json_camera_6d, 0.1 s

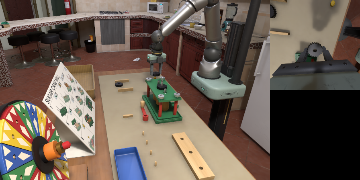R 132 -109 1249, 0 89 45, 91 -18 37, 49. Base. Camera 592, 1 -90 -45
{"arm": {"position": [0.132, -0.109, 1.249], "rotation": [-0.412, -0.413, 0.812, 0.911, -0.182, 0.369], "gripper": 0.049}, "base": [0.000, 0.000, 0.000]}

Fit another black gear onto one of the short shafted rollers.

{"arm": {"position": [0.131, -0.116, 1.190], "rotation": [-0.404, -0.409, 0.818, 0.915, -0.175, 0.364], "gripper": 0.039}, "base": [0.000, 0.000, 0.000]}
